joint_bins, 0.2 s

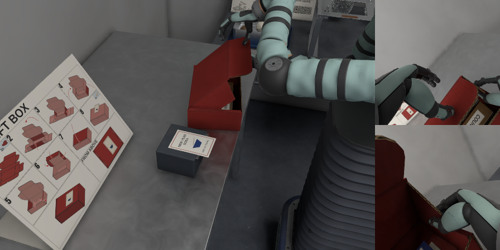R joints 10 14 -21 110 -26 -47 147, 548 -160 899, 82 54 -19, 55 -83 0, 0, tips 13 34 103, 18 45 105, 3 46 107. L joints 82 9 -55 91 70 -129 123, 507 -109 1020, 17 0 -99, -99 1 -17, 54, tips 13 -7 104, 18 -74 105, 4 -74 106. Torso joints 245. Base. Camera 363 893 1556, 22 -71 -67, -96 -28 -1

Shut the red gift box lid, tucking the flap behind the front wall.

128 128 128 128 128 128 128 0 128 128 128 128 129 129 128 128 128 124 126 127 120 132 130 129 182 127 129 128 128 128 128 128 128 128 128 128 128 128
